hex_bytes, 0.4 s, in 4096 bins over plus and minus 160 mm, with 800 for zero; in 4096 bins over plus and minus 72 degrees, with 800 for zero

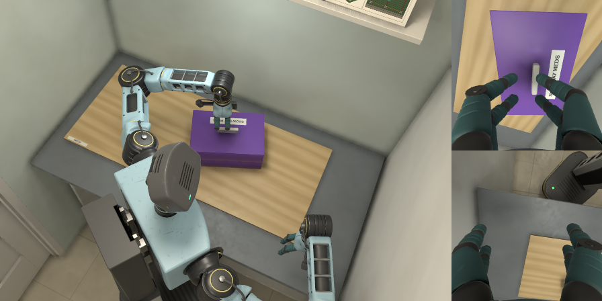R 287 1355 443, 0 100 0, -96 0 27, 112, tips 19 -66 131, 19 66 131, -19 66 131, -19 -66 131. L 34 1340 919, 2 100 1, 3 -1 100, 25, tips 19 21 131, 19 -21 131, -19 -21 131, -19 21 131. Base. Camera 1555, 3 86 51, 100 -3 0

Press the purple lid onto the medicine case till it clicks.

8008008008008008000008008008008008008008008008008008008008197F57FC800800800C53800800800800800800800800800800800800800800800
